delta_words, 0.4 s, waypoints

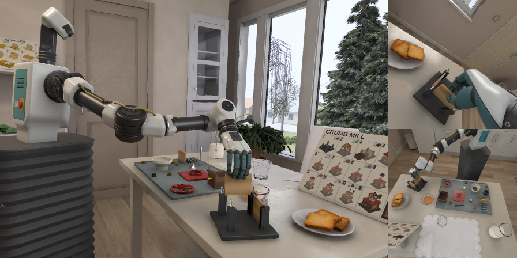R 155 245 835, 2 100 -2, 33 -3 -94, 2, tips 16 39 124, 21 57 125, 4 55 125, -12 51 122, -28 53 109. Base. Camera 1143, 0 12 99, 100 -3 0

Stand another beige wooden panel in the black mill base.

R down 17 close 2t498516494i499491497m500495498r500497499l500500500 B500500500
